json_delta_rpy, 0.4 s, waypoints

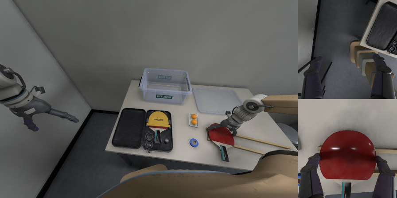R 239 -557 807, 0 0 -100, -51 -86 0, 126, tips 0 -76 144, 0 78 143. L 380 299 1082, 0 0 -100, 0 -100 0, 126, tips 0 75 146, 0 -74 147. Base. Head -15 48. Camera 93 -22 1456, 65 -17 -74, -26 -97 0

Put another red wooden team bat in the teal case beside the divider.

{"right": {"position": {"x": 0.1, "y": -0.1, "z": 45.1}, "rotation": {"roll": -0.2, "pitch": 0.2, "yaw": 0.0}, "grip": 0.98, "thumb": {"thumb_x": 0.0, "thumb_y": 37.7, "thumb_z": 6.6}, "index": {"index_x": 0.0, "index_y": -59.1, "index_z": 6.0}}}
